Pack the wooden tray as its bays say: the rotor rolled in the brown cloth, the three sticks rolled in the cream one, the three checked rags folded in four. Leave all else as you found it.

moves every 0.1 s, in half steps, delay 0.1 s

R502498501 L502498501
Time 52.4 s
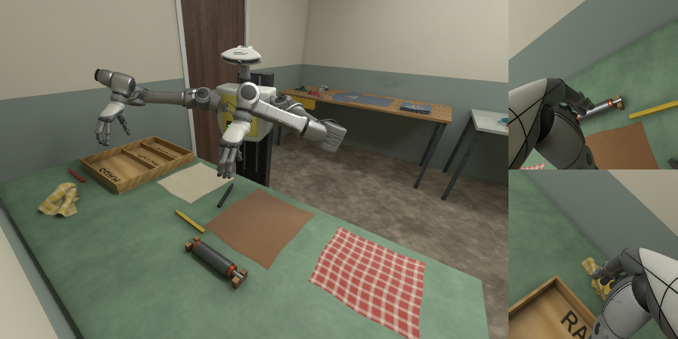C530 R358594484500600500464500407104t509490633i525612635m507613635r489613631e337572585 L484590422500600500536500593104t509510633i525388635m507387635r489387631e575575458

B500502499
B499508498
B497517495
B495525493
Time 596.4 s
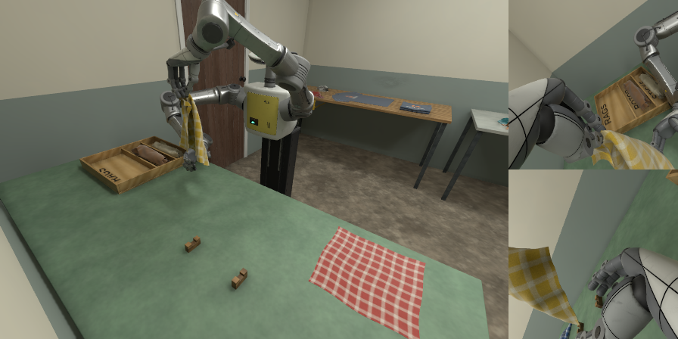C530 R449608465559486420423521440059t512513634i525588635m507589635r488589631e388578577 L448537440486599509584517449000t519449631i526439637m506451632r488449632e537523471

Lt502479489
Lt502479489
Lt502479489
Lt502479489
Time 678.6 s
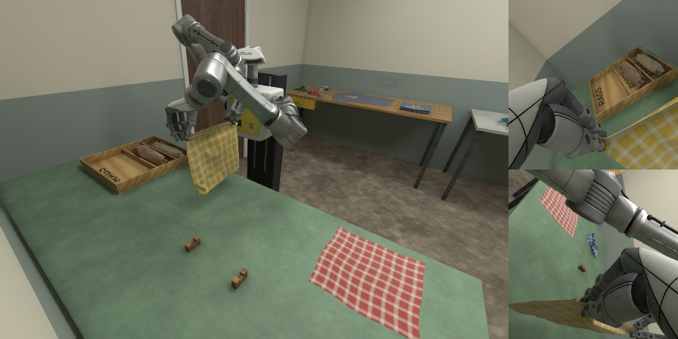C530 R481567474461587468555495417000t518548634i526557637m505551634r488552631e424492562 L446567427487599509584516449000t517457636i525446636m507451635r489449631e534566448

Rt504530485 Lt505464483
Rt504530485 Lt505464483
Rt504530485 Lt505464483
Rt503530485 Lt505464483
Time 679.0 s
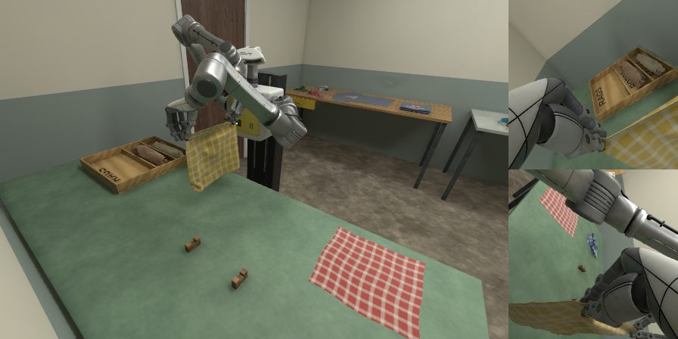C530 R481567474461587468555494417000t518548634i526557637m505551634r488552631e424492562 L446567427486599508584516448000t517457636i525446636m507451635r489449631e534566448

Rt503530485 Lt505464483
Rt503530485 Lt505464483
Rt504530485 Lt505464483
Rt504530485 Lt505464483
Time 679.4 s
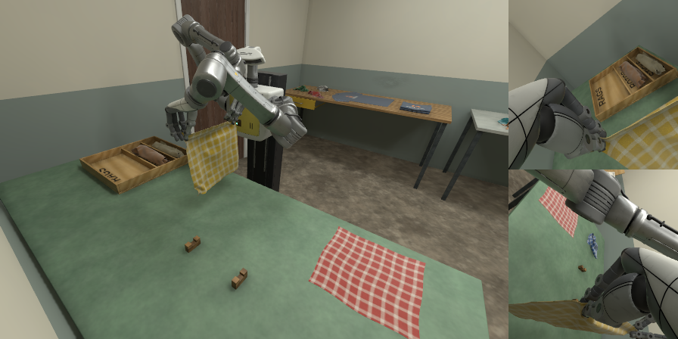C530 R481567474461587468555494417000t518548634i526557637m505551634r488552631e424492562 L446567427486599508584516448000t517457636i525446636m507451635r489449631e534566448

Rt503530485 Lt505464483
Rt503530485 Lt505464483
Rt503530485 Lt505464483
Rt504530485 Lt505464483
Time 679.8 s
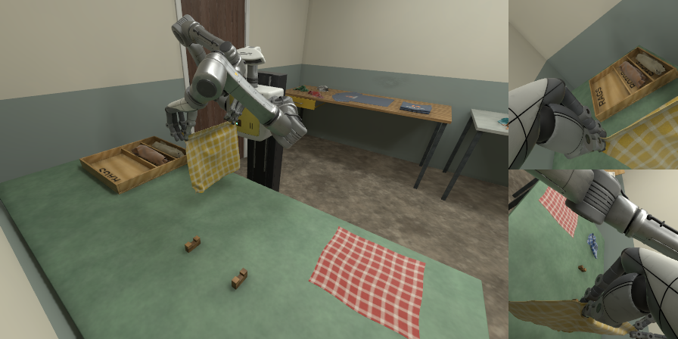C530 R481567474461587468555494417000t518548634i526557637m505551634r488552631e424492562 L446567427486599508584516448000t517457636i525446636m507451635r489449631e534566448

Rt504530485 Lt505464483
Rt504530485 Lt505464483
Rt503530485 Lt505464483
Rt504530485 Lt505464483
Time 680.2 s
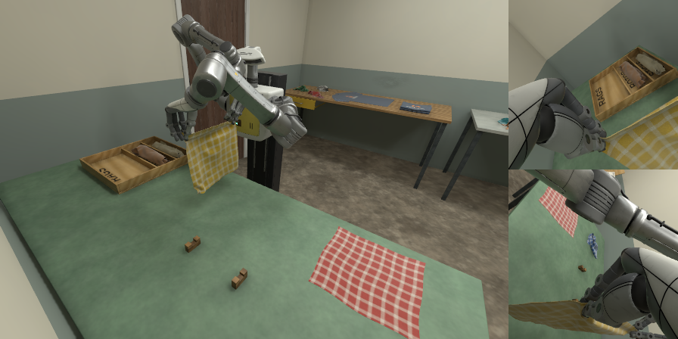C530 R481567474461587468555494417000t518548634i526557637m505551634r488552631e424492562 L446567427486599508584516448000t517457636i525446636m507451635r489449631e534566448

Rt504530485 Lt505464483
Rt504530485 Lt505464483
Rt503530485 Lt505464483
Rt503530485 Lt505464483
